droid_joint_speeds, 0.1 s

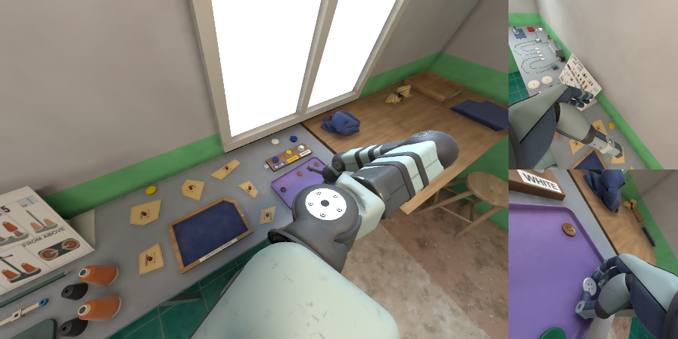R joints 73 115 54 107 32 43 -10, 111 -623 4, 0 0 -100, -10 -99 0, 15, tips 14 19 91, 15 56 92, 6 36 62, -8 34 55. L joints 166 29 70 90 79 -29 53, 467 123 626, 48 -68 -56, -56 -73 40, 81, tips 13 10 103, 18 -89 104, 3 -89 105, -11 -90 102. Torso joints 783. Base. Head -50 54. Camera 98 -58 707, 38 -45 -81, -77 -64 0

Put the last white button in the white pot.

[0.00, 0.03, 0.05, 0.03, 0.05, 0.00, 0.00, 0.89, 0.000, 0.000, 0.000, -0.007, -0.014, 0.000, 0.000, 0.000, 0.000, 0.000, 0.000, 0.000, 0.00, 0.00, 0.00, 0.00, 0.00, 0.00, 0.00, 0.00, 0.000, 0.000, 0.000, 0.000, 0.000, 0.000, 0.000, 0.000, 0.000, 0.000, 0.000, 0.000, 0.000, 0.000, 0.000, 0.00, 0.00, 0.00]
